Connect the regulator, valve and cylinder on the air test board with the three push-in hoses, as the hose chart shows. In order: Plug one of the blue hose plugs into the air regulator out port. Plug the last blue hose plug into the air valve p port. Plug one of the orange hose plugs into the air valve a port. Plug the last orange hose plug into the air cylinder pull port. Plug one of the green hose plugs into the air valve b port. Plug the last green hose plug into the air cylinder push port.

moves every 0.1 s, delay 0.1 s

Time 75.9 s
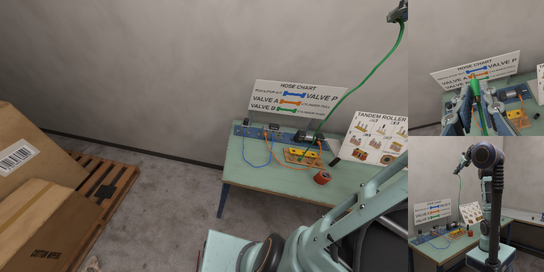C545 R630504360518566573597500476014e561504260 E514545

B499512500
B499508500
B499505500
hold
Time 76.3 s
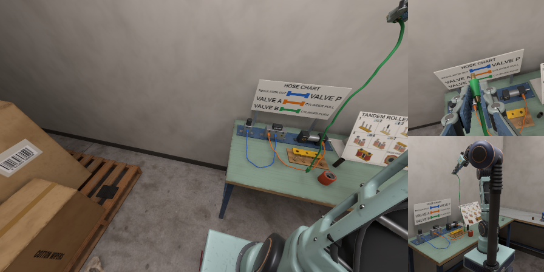C545 R630504360518566573597500476014e560504260 E514545

hold
hold
hold
hold
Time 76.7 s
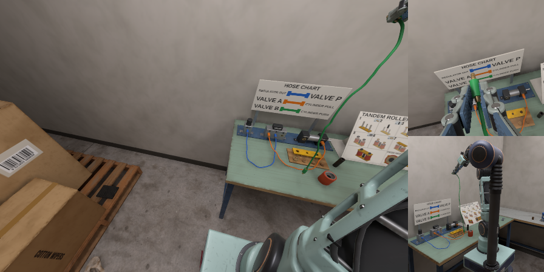C545 R629504360518566573597500476014e559504260 E514545

R500504501
R501509502499500500500
R501517503498500500500
R501525504497500501500
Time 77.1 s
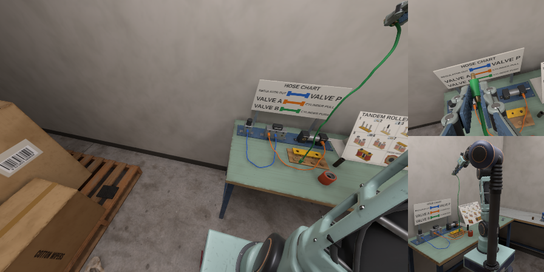C545 R630507361518566572597500476014e559504260 E514545

R502534506496500501500
R503542507496500501500
R502548508495500501500
R500551509495500501500
